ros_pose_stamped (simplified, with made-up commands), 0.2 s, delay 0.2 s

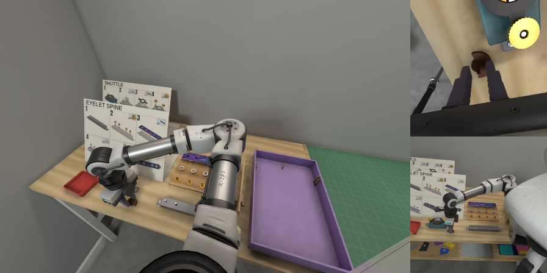R 607 147 29, 0 -1 -100, 77 -63 1, 22. Base. Camera 250 -28 585, 71 -25 -65, -33 -94 0
pose: {position: {x: 0.6073, y: 0.1474, z: 0.0291}, orientation: {x: 0.904, y: 0.427, z: 0.000, w: 0.005}}
gripper: {position: 0.0222}
base: {forward: 0.0000, left: 0.0000, turn_left: 0.000}

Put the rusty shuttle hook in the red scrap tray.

pose: {position: {x: 0.6071, y: 0.1474, z: 0.0217}, orientation: {x: 0.902, y: 0.431, z: 0.006, w: 0.005}}
base: {forward: 0.0000, left: -0.0001, turn_left: 0.000}
